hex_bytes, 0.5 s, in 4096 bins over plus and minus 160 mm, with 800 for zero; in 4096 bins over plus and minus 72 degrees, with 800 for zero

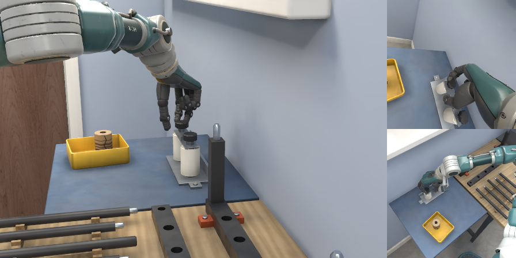R -42 293 1040, -1 100 1, 55 0 84, 45, tips 15 20 124, 27 74 125, 11 87 127, -10 40 66, -21 39 59. Base. Camera 1197, 0 29 96, 100 0 0

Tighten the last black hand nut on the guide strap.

8E99048317FE8066E0AEC8038558007FC7CD8038027B08048008008008008008008037F17F6
